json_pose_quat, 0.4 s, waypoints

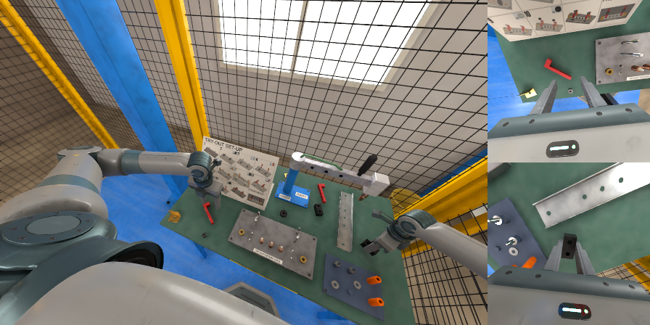R 536 -393 900, 1 0 -100, 83 -55 1, 30. L 403 304 1012, 0 0 -100, 0 -100 0, 60. Base. Camera 130 30 1667, 63 26 -73, 39 -92 0
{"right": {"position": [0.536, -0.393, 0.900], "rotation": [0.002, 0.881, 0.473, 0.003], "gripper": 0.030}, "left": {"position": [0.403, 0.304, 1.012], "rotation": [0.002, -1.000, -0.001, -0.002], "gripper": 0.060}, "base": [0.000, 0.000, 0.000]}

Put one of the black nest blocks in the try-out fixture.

{"right": {"position": [0.513, -0.320, 0.981], "rotation": [-0.001, 0.923, 0.386, 0.003], "gripper": 0.020}, "left": {"position": [0.403, 0.304, 1.013]}}
